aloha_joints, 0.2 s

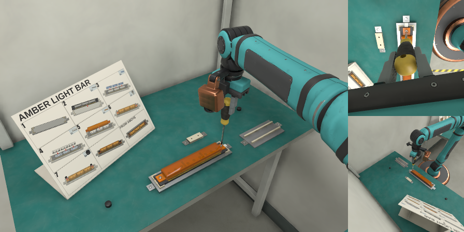R joints 21 -14 109 0 85 -119, 479 -161 201, 0 0 -100, -99 -13 0, 31. Camera 26 399 732, 62 -47 -63, -61 -79 -1
[0.368, -0.252, 1.908, -0.002, 1.480, -2.073, 0.28]

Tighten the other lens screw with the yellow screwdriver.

[0.365, -0.252, 1.917, -0.004, 1.472, -2.093, 0.20]
